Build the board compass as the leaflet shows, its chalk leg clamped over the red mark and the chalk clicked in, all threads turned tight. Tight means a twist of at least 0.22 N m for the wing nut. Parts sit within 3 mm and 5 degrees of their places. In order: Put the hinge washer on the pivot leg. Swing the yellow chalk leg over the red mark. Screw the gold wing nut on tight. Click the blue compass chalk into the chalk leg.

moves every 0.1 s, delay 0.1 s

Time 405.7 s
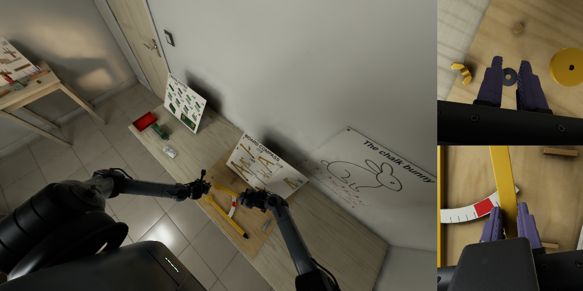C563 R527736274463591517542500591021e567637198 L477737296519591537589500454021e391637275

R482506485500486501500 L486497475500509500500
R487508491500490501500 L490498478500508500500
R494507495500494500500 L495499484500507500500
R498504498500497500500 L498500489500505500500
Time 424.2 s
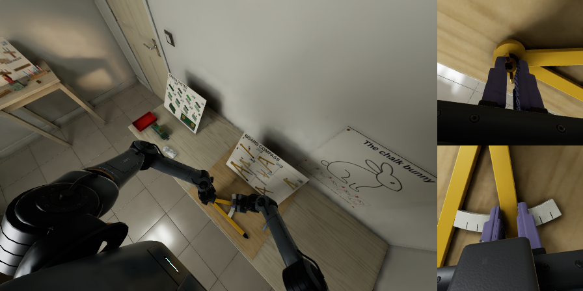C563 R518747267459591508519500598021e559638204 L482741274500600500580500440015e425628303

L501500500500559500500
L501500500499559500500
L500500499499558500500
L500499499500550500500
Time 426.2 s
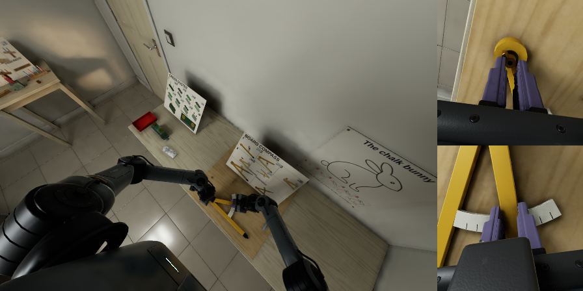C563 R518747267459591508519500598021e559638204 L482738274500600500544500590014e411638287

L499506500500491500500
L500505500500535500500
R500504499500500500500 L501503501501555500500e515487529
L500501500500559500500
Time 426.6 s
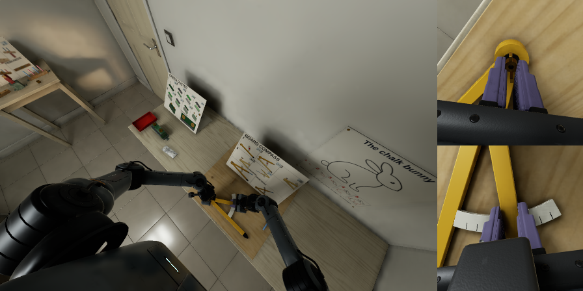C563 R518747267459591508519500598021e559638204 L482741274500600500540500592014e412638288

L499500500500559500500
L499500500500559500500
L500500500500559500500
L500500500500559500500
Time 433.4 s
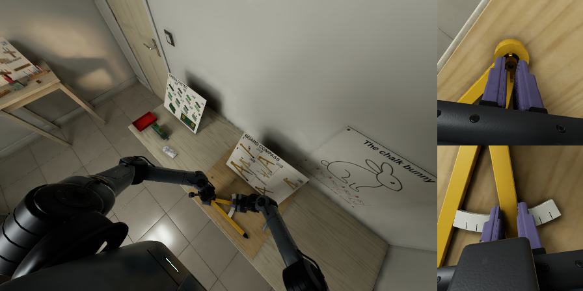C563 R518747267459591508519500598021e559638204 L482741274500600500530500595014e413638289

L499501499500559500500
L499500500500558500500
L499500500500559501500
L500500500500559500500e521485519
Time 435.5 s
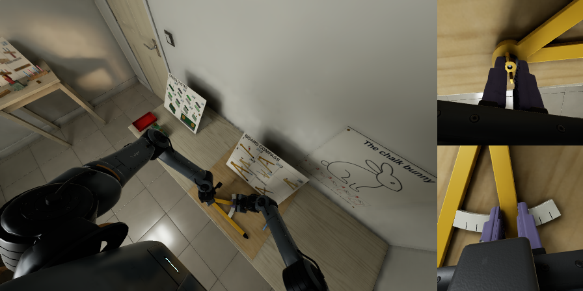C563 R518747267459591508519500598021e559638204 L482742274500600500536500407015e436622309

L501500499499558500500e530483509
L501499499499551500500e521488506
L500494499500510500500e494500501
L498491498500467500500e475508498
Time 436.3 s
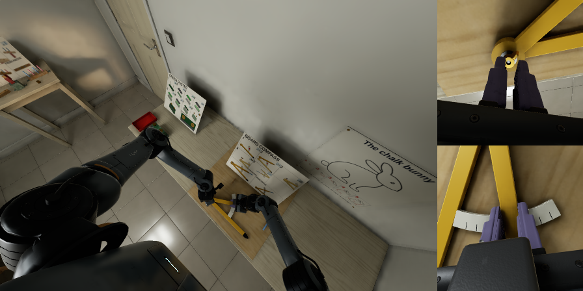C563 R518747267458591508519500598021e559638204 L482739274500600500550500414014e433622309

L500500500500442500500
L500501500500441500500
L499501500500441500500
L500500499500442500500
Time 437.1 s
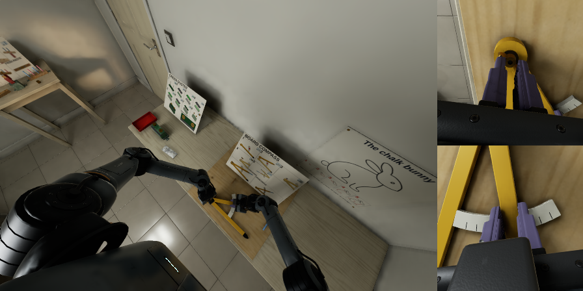C563 R518746267458591508519500598021e559638204 L482738274500600500573500568014e416634296

L500504499500442500500
L500506499500447500500
L500507499500486500500
L500506500501533500500
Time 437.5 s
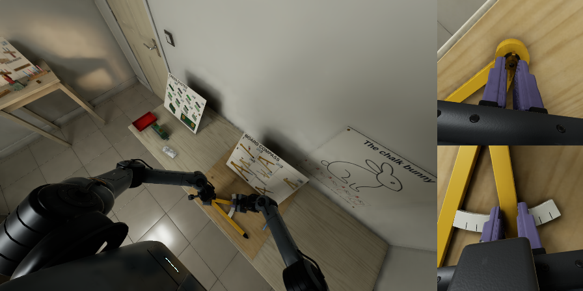C563 R518746267458591508519500598021e559638204 L482740273500600500504500600014e410639285

L501502502501555500500e516487526
L500501500500558500500
L499500499499558500500
L499500499500558501500
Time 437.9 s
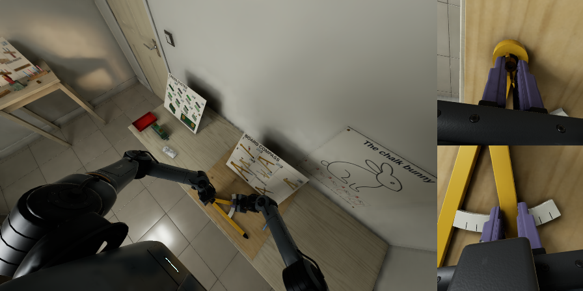C563 R518747267458591508519500598021e559638204 L482742274500600500575499567014e416635293

L499500499500559500500
L499500499500559500500
L499500499500559500500e522485518
L500500499500558500500
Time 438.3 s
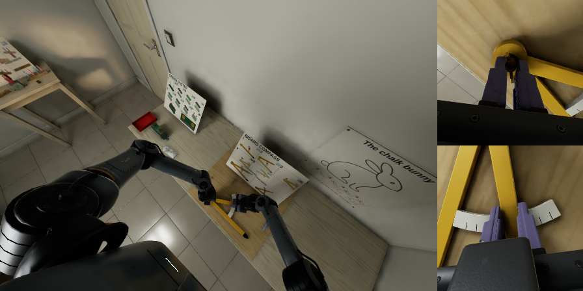C563 R518747267458591508519500598021e559638204 L482742274500600500598500483014e423630301

L500500500500558500500
L500500500500559500500
L501500500500558500500
L501499499500558500500
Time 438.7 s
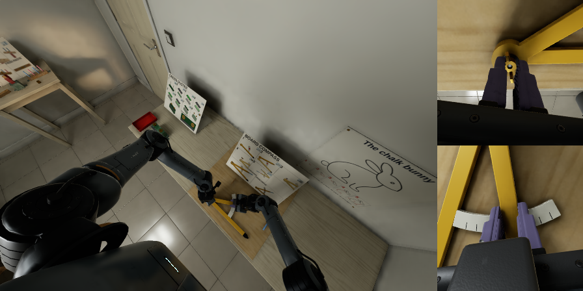C563 R518747267458591508519500598021e559638204 L482742274500600500548500412015e433623308

L501499499500558500500
L501499499500553500500
L501495498500516500500e498498502
L500491498500472500500
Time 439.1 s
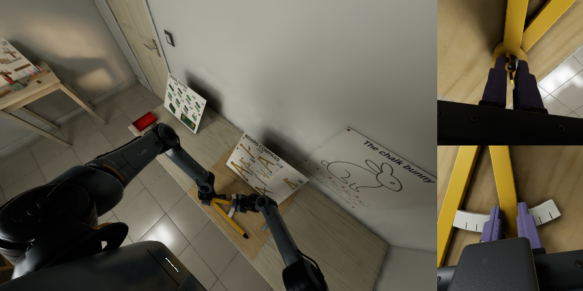C563 R518747267458591508519500598021e559638204 L482741274500600500473501404014e444617311

L497493500499449500500
L500497501500443500500
L499500500500442501500
L500501499500441500500
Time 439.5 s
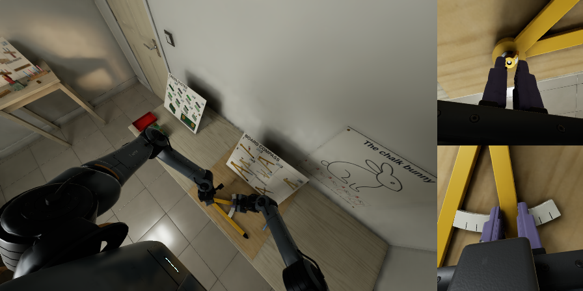C563 R518747267458591508519500598021e559638204 L482739274500600500546500411014e433622309

L499500501500441500500
L500500500500442500500
L500500500500442500500
L500501499500442500500
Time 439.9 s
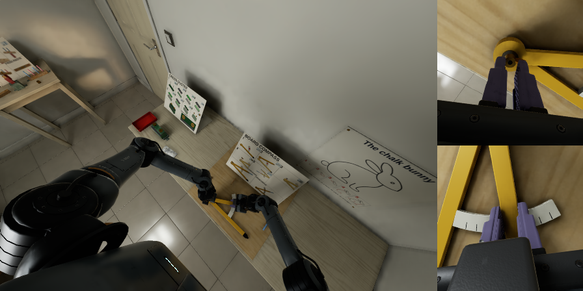C563 R518747267458591508519500598021e559638204 L482739274500600500600500493014e421630301

L499501500500442500500e485512484
L499500500501441500500
L500500500501442500500
L500500499500442500500
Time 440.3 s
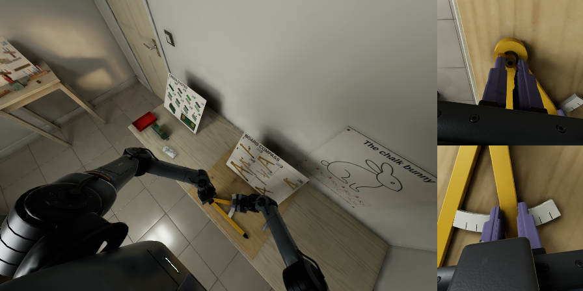C563 R518746267458591508519500598021e559638204 L482739274500600500576500565014e416634295

L500502500500442500500
L500506500500443500500
L500507499500477500500
L499506499500525500500
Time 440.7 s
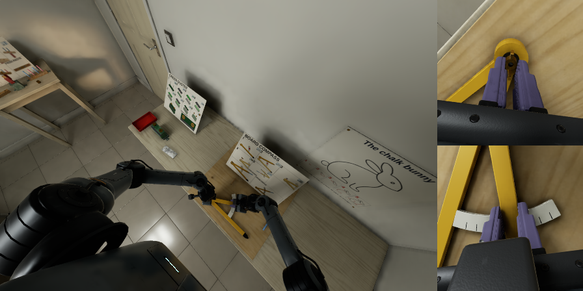C563 R518746267458591508519500598021e559638204 L482740274499600500505500600014e410640284

L501503501500552499500e515487526
L500502500500559500500
L499501499500559500500
L499500499500559500500
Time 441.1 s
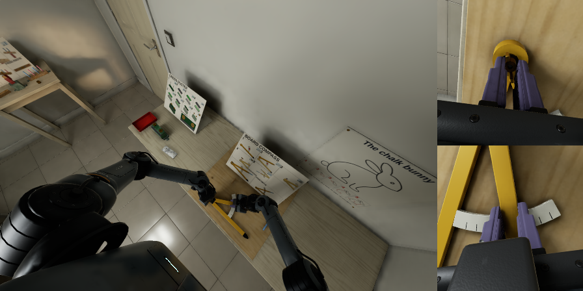C563 R518747267458591508519500598021e559638204 L482742274500600500572500570014e415636292

L499500499500558500500
L499500499500557501500
L499500499500541501500
L499500500500517500500
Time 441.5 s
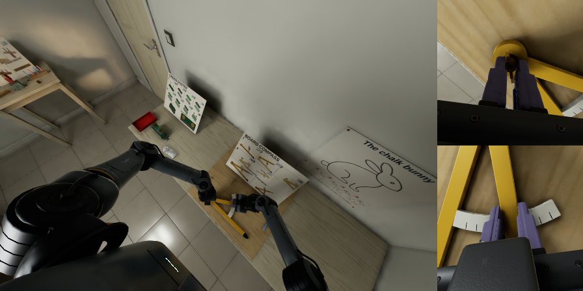C563 R518747267458591508519500598021e559638204 L482742274500600500600500492015e423631300

hold
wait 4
L499500501
hold
hold
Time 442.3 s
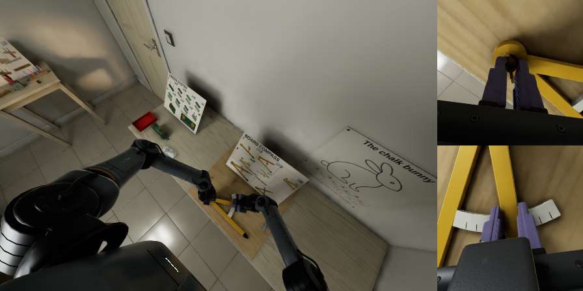C563 R518747267458591508519500598021e559638204 L482742274500600500599500484014e424630302

hold
L499500500500525500500
L499500499500550500500e520487515
L499500499500558500500
L499500499500558500500
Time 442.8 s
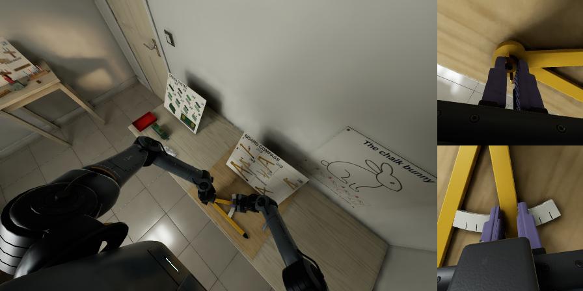C563 R518747267458591508519500598021e559638204 L482742274501600500580500440015e430625307

L499500499500558501500
L500500500500559501500
L500500500500559500500
L500498500500551500500
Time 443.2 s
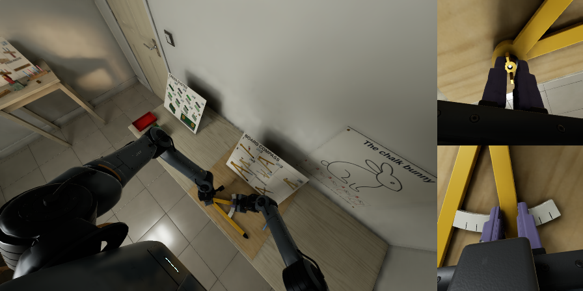C563 R518747267458591508519500598021e559638204 L482742274500600500515500401015e438620310

L500494499500509500500
L500490499500464500500
L498493500499445500500
L500498500500441500500e477512492
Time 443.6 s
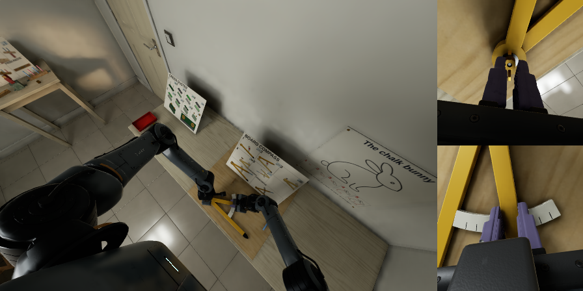C563 R518747267458591508519500598021e559638204 L482739274500600500510500400014e436620311

L499500500500441500500
L500500500500442500500
L499501501500441500500
L501501499500441500500
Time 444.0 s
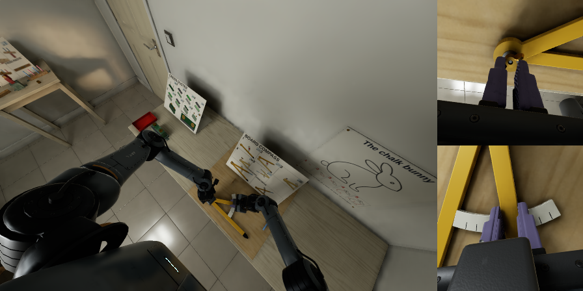C563 R518747267458591508519500598021e559638204 L482739274500600500584500446014e426626306

L500500499500442500500
L500500499500442500500
L499500500500442500500e485512485
L499500500500442500500
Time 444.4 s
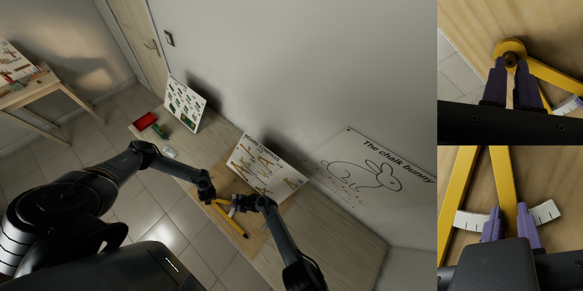C563 R518747267458591508519500598021e559638204 L482739274500600500598500521014e420631300

L500500500500442500500
L500501499500441500500
L500504500500441500500
L499507500500450500500
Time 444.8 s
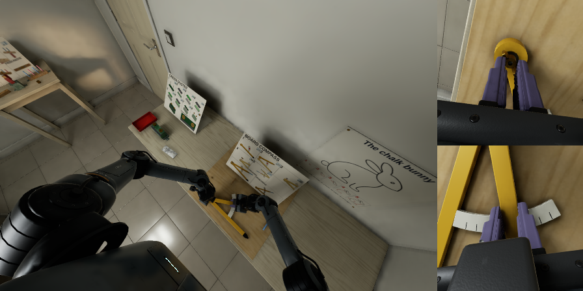C563 R518747267458591508519500598021e559638204 L482739274500600500544500590014e413636291

L500507499500492500500
L501505499500536500500e512492517
L500502502501555500500e516486526
L499501500500559500500
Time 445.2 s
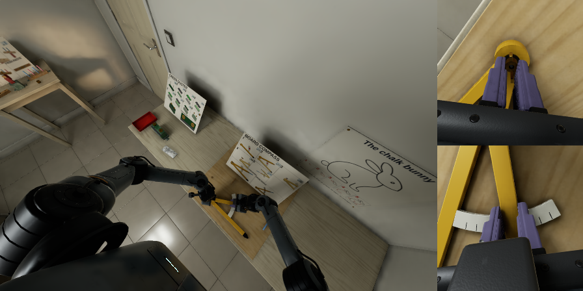C563 R518747267458591508519500598021e559638204 L482742274500600500530500595014e414637289

L499501499500559500500
L499500499500559500500
L499500499500558500500
L499500499500558500500
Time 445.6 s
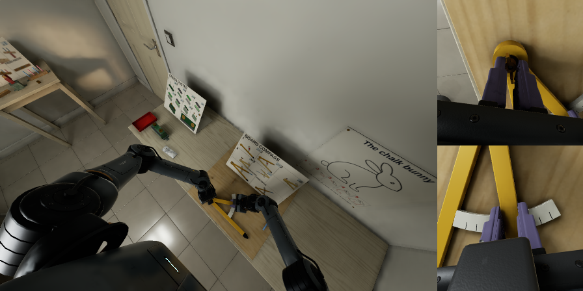C563 R518747267458591508519500598021e559638204 L482742274500600500594500535015e420632299

L499500499500558500500
L499500499500558501500e524485516
L499500499500559501500
L499500500500559500500
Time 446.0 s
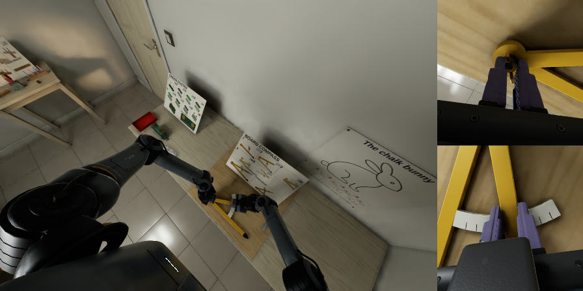C563 R518747267458591508519500598021e559638204 L482742274500600500586500450014e429626306

L500500500500558500500
L500500500500558500500
L500500500500558500500
L500499500500550500500e517490504
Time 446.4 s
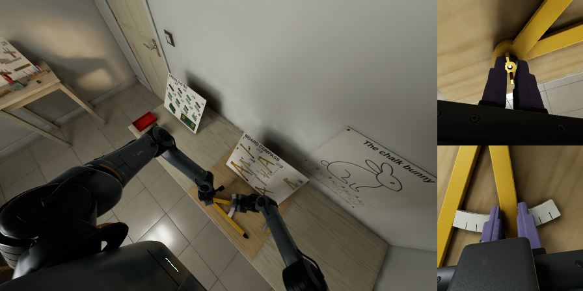C563 R518747267458591508519500598021e559638204 L482742274500600500503500400015e443618311

L500494499500509500500
L500490499500465500500
L499493500500445500500
L499498500500441500500
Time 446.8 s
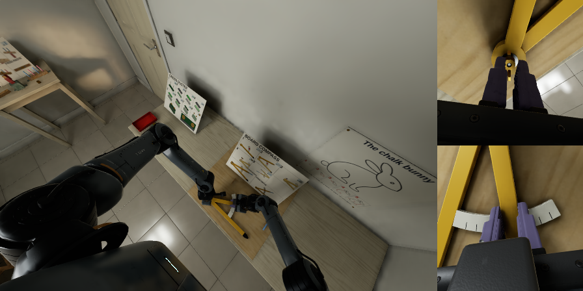C563 R518747267458591508519500598021e559638204 L482740274500600500498500400014e440618311

L499500499500441500500
L500500500500441500500
L500500500500441500500
L500500500500442500500
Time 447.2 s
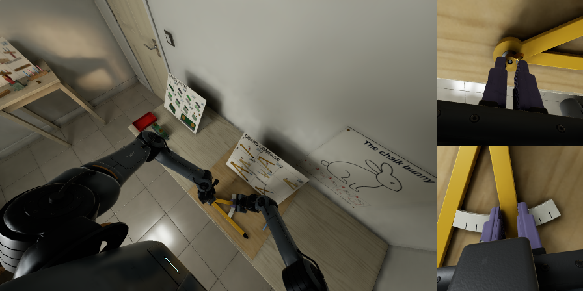C563 R518747267458591508519500598021e559638204 L482739274500600500578500437014e428625307

L499501500500442500500
L500501500500442500500
L500500499500442500500
L500500499500441500500e485512483
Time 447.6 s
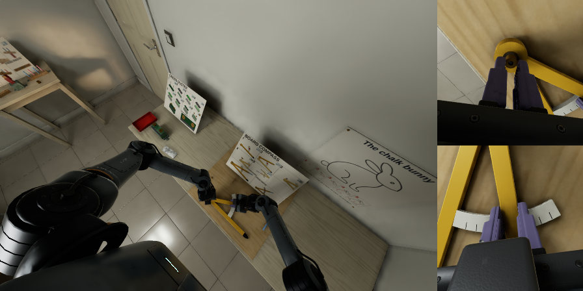C563 R518747267458591508519500598021e559638204 L482739274500600500595500532014e418632297

L499500500500441500500
L500501500500442500500
L500504499500442500500
L500507499500446500500
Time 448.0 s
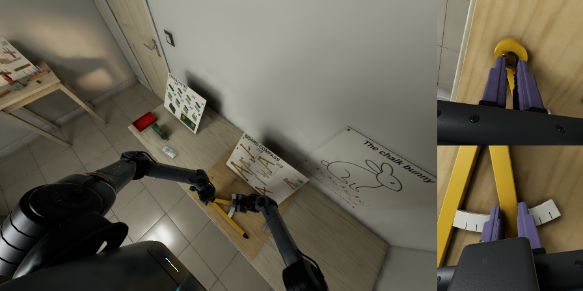C563 R518747267458591508519500598021e559638204 L482739274500600500544500590014e413636291

L499507500500467500500
L500505500501489500500
hold
L500501499500500500500
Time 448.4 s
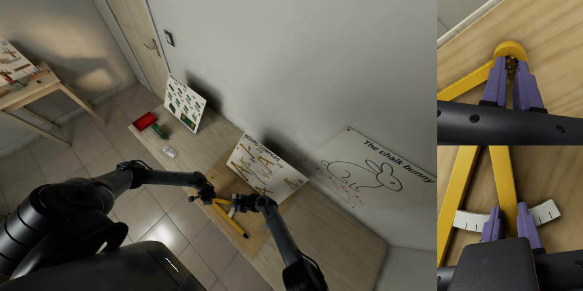C563 R518747267458591508519500598021e559638204 L481742274500600500493500600014e410640284

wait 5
L500500499
hold
hold
L500500500
hold
L500500500500513500486
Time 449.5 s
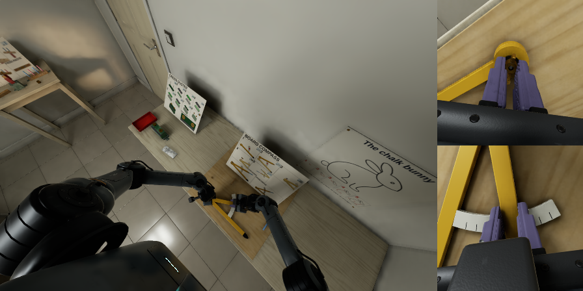C563 R518747267458591508519500598021e559638204 L482742274500600500493500600014e411640284

L500500500500537500500
L500500501500553500500
L500500501500558500500e517486527
L500500500500558500500
